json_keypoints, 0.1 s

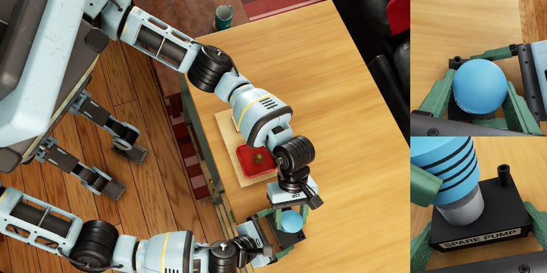R 753 36 20, 52 70 -49, 80 -60 -1, 100. L 753 57 101, 43 -53 -73, -77 -64 2, 54. Camera 564 -84 972, -12 25 -96, 87 49 2
{"right": {"points": [690.9, -48.7, 78.1, 705.0, 71.7, 20.7, 801.0, 0.0, 19.0]}, "left": {"points": [700.9, 120.4, 188.2, 724.2, 32.9, 101.1, 781.0, 80.7, 99.9]}}

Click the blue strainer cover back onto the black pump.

{"right": {"points": [691.0, -48.7, 78.2, 711.0, 67.2, 20.7, 795.1, 4.4, 19.1]}, "left": {"points": [700.9, 120.5, 178.1, 729.0, 37.0, 91.0, 776.1, 76.6, 90.0]}}
